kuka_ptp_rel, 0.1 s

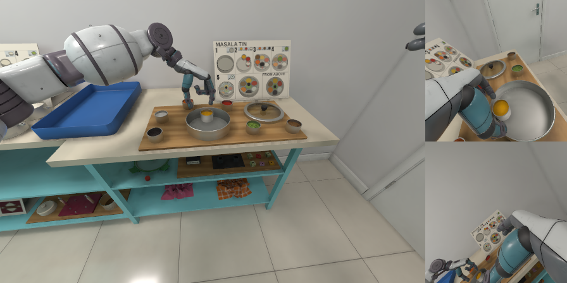R joints 67 64 9 137 -101 62 -83, 594 -227 1212, 29 90 -32, 95 -29 4, 119, tips 21 -14 152, 30 130 154, 6 130 155. L joints 126 53 -82 86 117 -68 -23, 803 223 958, -19 -15 -97, -55 84 -2, 41, tips 21 -15 153, 22 -100 154, 9 -53 88. Torso joints 288. Camera 257 22 1245, 73 20 -65, 27 -96 0

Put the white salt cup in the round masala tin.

R: PTP_REL {A1 0.50, A2 0.16, A3 -0.18, A4 -0.15, A5 0.20, A6 0.03, A7 0.06}
L: PTP_REL {A1 0.44, A2 1.91, A3 -0.51, A4 0.85, A5 0.54, A6 1.15, A7 2.71}
L: GRIP(45.1)
L: SET_middle({middle_x -0.2, middle_y -0.4, middle_z 1.1})
SET_torso({t1 -2.4})
